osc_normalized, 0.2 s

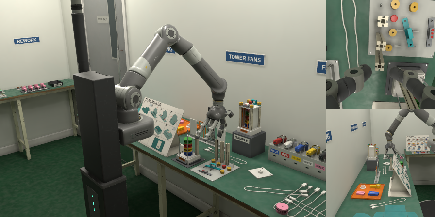R 574 -99 163, -5 0 -100, -100 -3 5, 29, tips 0 -27 176, 30 125 157, 0 25 178, -30 124 157. Base. Camera -709 -1259 881, 59 75 -31, 78 -63 -4

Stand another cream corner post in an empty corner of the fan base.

[-0.001, 0.000, -0.093, 0.000, -0.001, 0.014, 0.62, 0.000, 0.000, 0.000, 0.000, 0.000, 0.000, 0.000, 0.000, 0.000, 0.000, 0.000, 0.000, 0.000, 0.000, 0.000]
